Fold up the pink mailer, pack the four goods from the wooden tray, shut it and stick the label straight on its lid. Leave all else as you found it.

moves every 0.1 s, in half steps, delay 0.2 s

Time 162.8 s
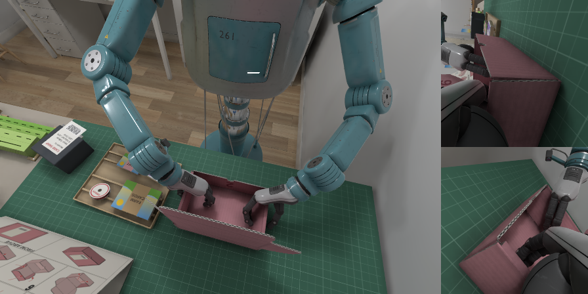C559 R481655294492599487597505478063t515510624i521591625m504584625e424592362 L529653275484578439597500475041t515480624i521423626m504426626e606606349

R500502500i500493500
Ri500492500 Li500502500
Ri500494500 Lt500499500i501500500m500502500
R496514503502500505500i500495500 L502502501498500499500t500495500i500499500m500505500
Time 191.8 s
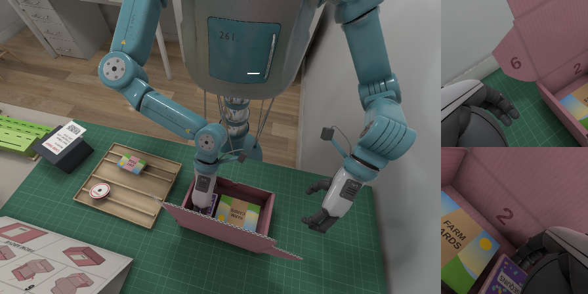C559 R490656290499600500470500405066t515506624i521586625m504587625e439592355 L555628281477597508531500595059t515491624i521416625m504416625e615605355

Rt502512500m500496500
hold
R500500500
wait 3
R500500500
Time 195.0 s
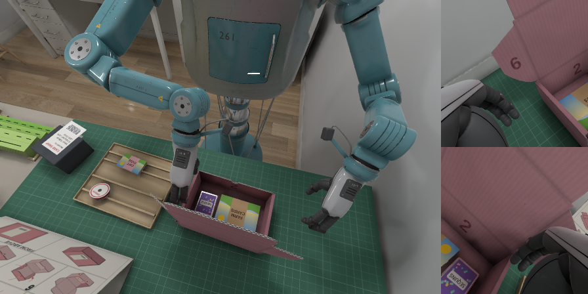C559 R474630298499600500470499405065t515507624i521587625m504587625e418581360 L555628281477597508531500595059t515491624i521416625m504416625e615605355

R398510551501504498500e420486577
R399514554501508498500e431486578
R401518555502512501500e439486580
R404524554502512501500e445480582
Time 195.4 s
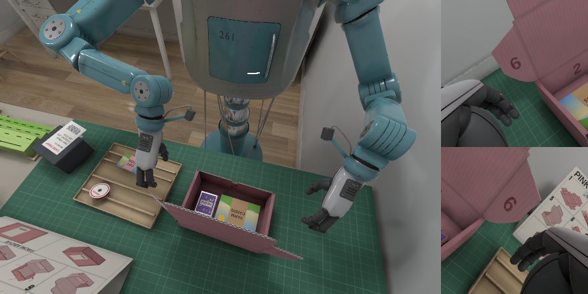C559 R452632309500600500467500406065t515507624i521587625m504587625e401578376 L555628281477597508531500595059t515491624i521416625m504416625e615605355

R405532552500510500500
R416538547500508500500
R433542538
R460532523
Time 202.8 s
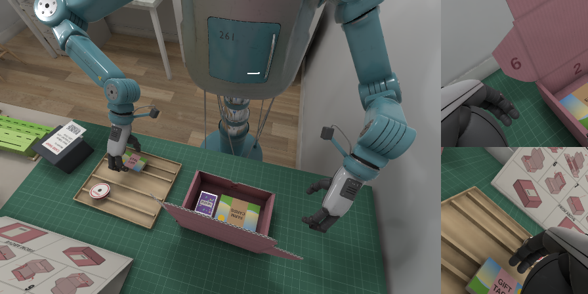C559 R427652325501600500460500409058t515510625i522583626m504584625e391578399 L556628281477597507531500595059t515491624i521416625m504416625e615605355

hold
hold
Rt500504500i500498500m500497500
Rt500507500i500495500m500495500
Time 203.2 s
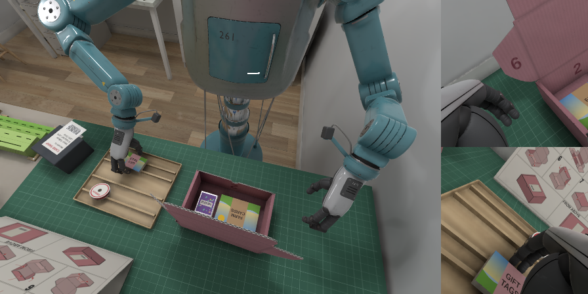C559 R427654325501600500460500409058t515510625i522583626m504584625e391579399 L556628281477597507531500595059t515491624i521416625m504416625e616605355

Rm500495500
Rt500504500i500495500m500495500
Rt500499500i500495500m500495500
Rt500501500i500499500m500499500
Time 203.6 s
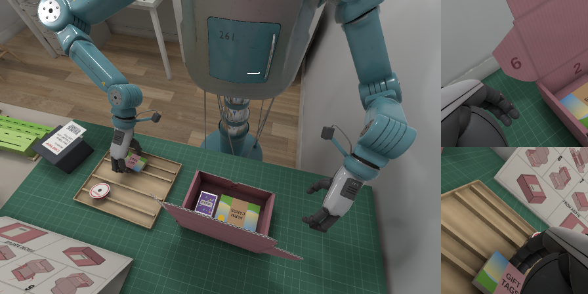C559 R427654325501600500460500409048t515515625i522579626m504579625e391579399 L556628281477597507531500595059t515491624i521416625m504416625e616605355

Rt501506499i499498499
Rt501512498i499496499m500499499
Rt501512498i500494499m500497499
Ri500492499m500495499
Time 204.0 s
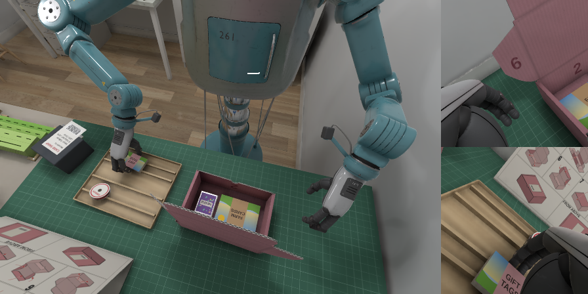C559 R427654325501600500460500409046t515517624i521578625m504578625e391579399 L556628281477597507531500595059t515491624i521416625m504416625e616605355

R500498500
R500488500t500510499
R500478500
R500468500
R500460500
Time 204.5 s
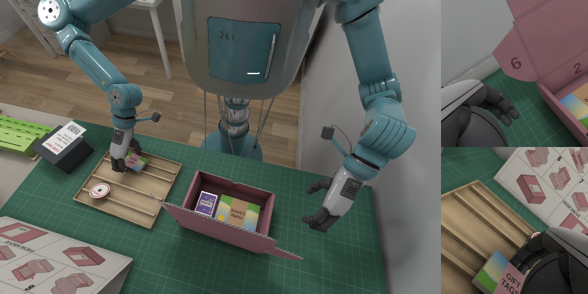C559 R427652325501600500460500409046t515517624i521577625m504577625e390578399 L556628281477597507531500595059t515491624i521416625m504416625e616605355

R500456500
R500460500
R501474498
R500490500
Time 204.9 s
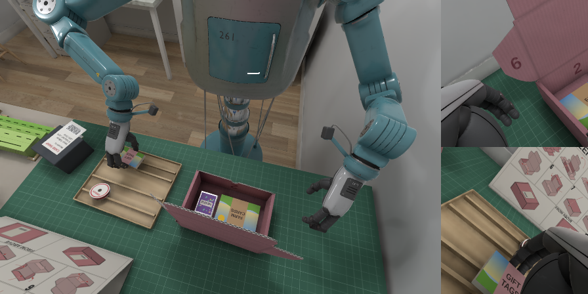C559 R427644325500600500460500409046t515516624i521577625m504577625e389575400 L556628281477597507531500595059t515491624i521416625m504416625e616605355

hold
hold
R518480489500498500500
R539462476500496500500e509498464
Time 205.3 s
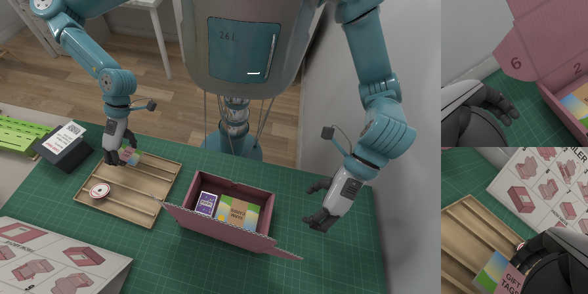C559 R428641325501600500460500409046t515516624i521577625m504577625e389574400 L556628281477597507531500595059t515491624i521416625m504416625e616605355

R562458459500494500500e521506438
R578464450500492500500e534516423
R588472444500492500500e545522415
R591482443499492502500e555522414
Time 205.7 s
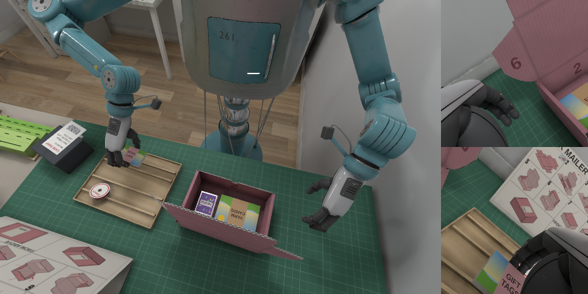C559 R437635319501600500463500407046t515516624i521577625m504577625e393576389 L556628281477597507531500595059t515491624i521416625m504416625e616605355

R595490445499492502500e563522416
R597494449500494500500e570520420
R600496453e577518424
R600498457e583514429
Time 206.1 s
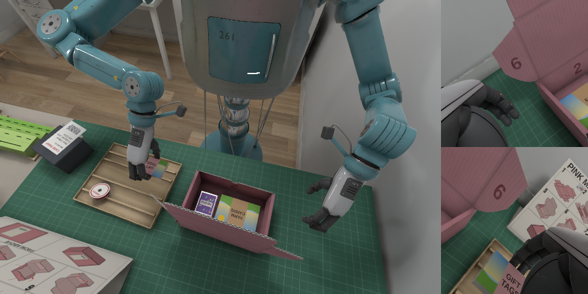C559 R460631305500600500468500405046t515516624i521577625m504577625e406580371 L556628281477597507531500595059t515491624i521416625m504416625e616605355

R600500457e586512436
R600500457e591508443
R601500458e595504450
R601498458e599500454
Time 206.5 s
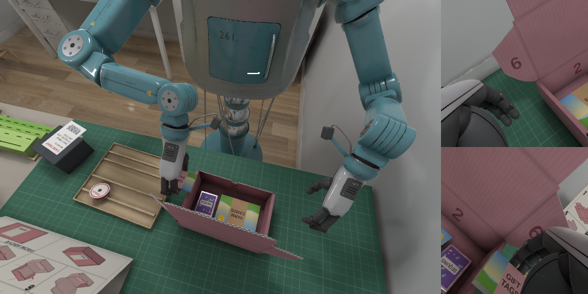C559 R478631297500600500469500405046t515516624i521577625m504577625e425583356 L556628281477597507531500595059t515491624i521416625m504416625e616605355

R601500458e602498461
R600502457e604494469
R591512459e602494481
R579526466e592490487
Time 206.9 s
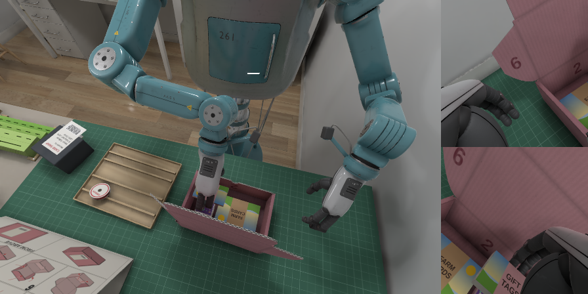C559 R500631288500600501468500405046t515516624i521577625m504577625e447582348 L556628281477597507531500595059t515491624i521416625m504416625e616605355

R548554479e561500497
R518576489e533518507
R501578498
R500566500
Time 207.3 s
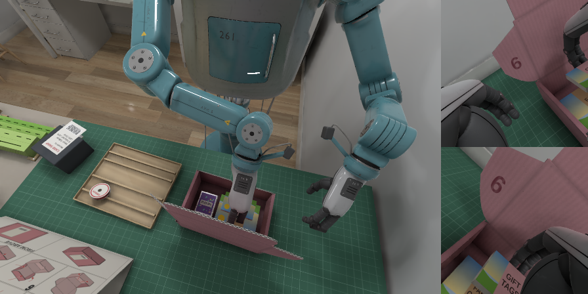C559 R514639282500600500469500405046t515516624i521577625m504577625e462583347 L556628281477597507531500595059t515491624i521416625m504416625e616605356

R502548501
R500532500 L500500500
R498516499
hold
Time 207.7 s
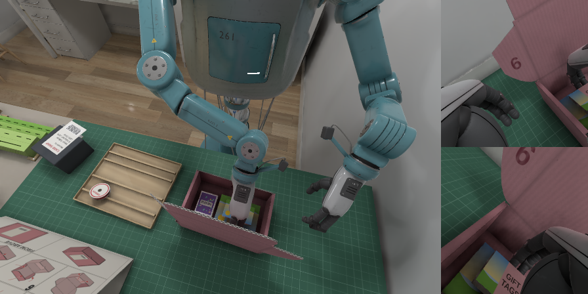C559 R514652282500600500469500405046t515516624i521577625m504577625e465587349 L556628281477597507531500595059t515491624i521416625m504416625e616605355

hold
hold
Rt500506500i500497500m500498500
Rt499500500i500499500m500499500
Rt500499500i500501500m500501500
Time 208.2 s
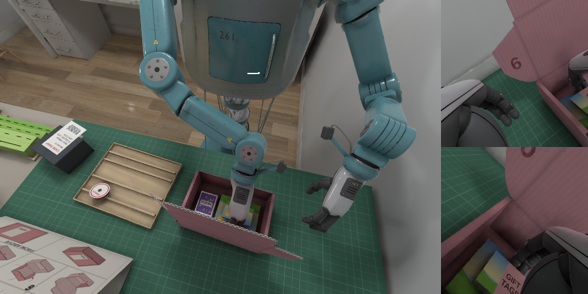C559 R514653282500600500469500405046t515516625i521577625m504578625e465588350 L556628281477597507531500595059t515491624i521416625m504416625e616605355

Rt500499500i500502500m500502500
Rt500498500i500503500m500503500
Rt500497500i500503500m500503500
Rt500495500i500504500m500504500
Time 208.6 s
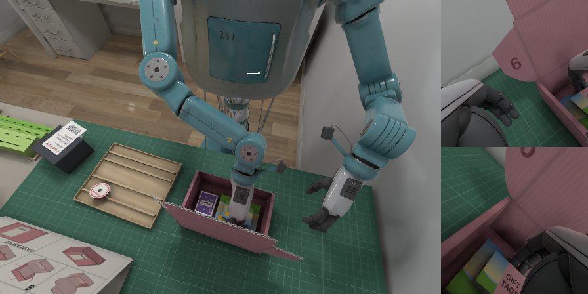C559 R514653282500600500469500405051t515514625i521580625m504580625e465588350 L556628281477597507531500595059t515491624i521416625m504416625e616605355

hold
hold
Ri500501500
R500486500t501500500
R500462500
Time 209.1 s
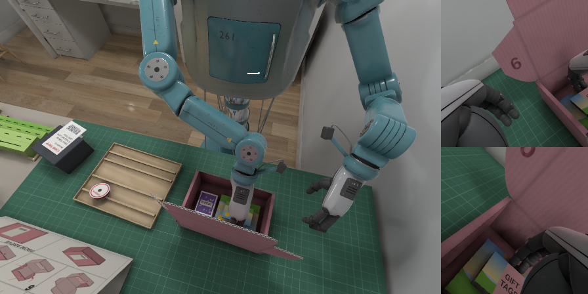C559 R514653282500600500469500405059t514509625i521583625m504583625e465588350 L556628281477597507531500595059t515491624i521416625m504416625e616605355

R500434500
R500408500e477458480
R484408507t500495500i500506500m500506500e462456481
R455428519t500494500i500507500m500507500
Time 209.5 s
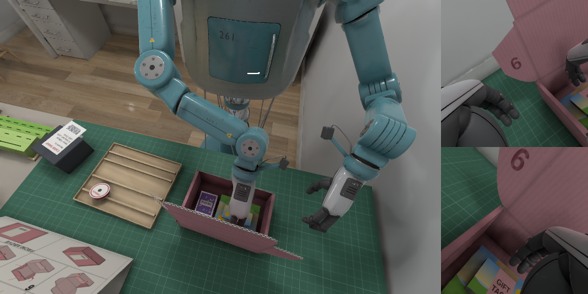C559 R514643282500600500469500405059t515510625i521583625m504583625e461583347 L556628281477597507531500595059t515491624i521416625m504416625e616605355

R428458531
R407484540
R398500544
R398504544e395500536
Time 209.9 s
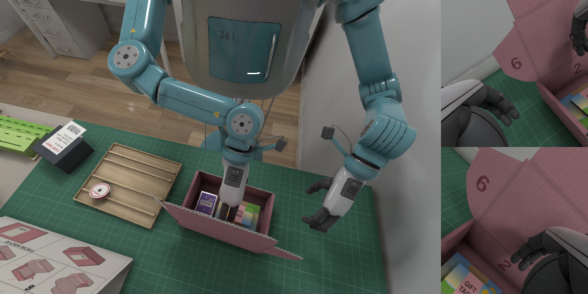C559 R500629288500600499469499405071t515504625i521590625m504590625e444579348 L556628281477597507531500595059t515491624i521416625m504416625e616605355

R398504544e399494542
R398502544e404492549
R398504544e406492558
R398504544502496501500e411488565
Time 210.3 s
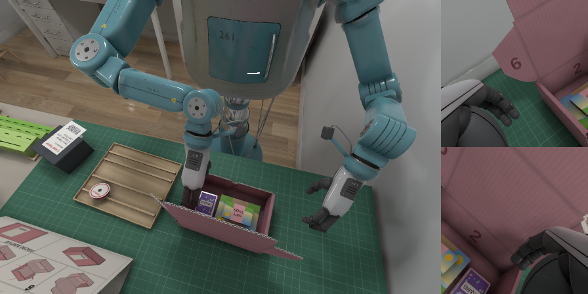C559 R481630296500600499469499405071t515504625i521590625m504590625e421579357 L556628281477597507531500595059t515491624i521416625m504416625e616605356

R402506537500484504500e414484571
R407506526496468507500e420478577
R419510514495454509500e431472574
R434510504496446511500e449474563
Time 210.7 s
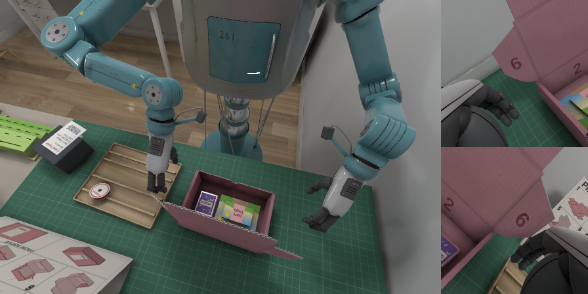C559 R457631305498600498481498402071t515504625i521590625m504590625e403576372 L556628281477597507531500595059t515491624i521416625m504416625e616605356

R445508499496444511500e461476554
R448508499494444510500e466472548
R448508499494444510500
R448510499494444510500
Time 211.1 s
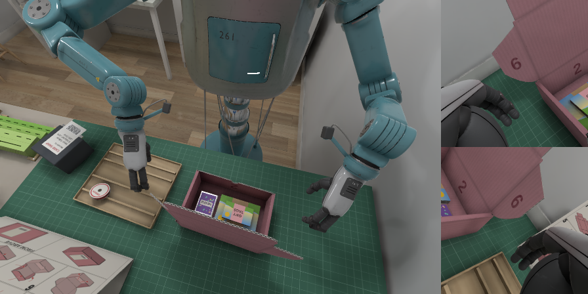C559 R444633305492599492521494402071t515504625i521590625m504590625e393570384 L556628281477597507531500595059t515491624i521416625m504416625e616605355

R450510500494446510500
R453508499494448510500
R453508499494450510500e493474508
R454508497494452510500e497480501
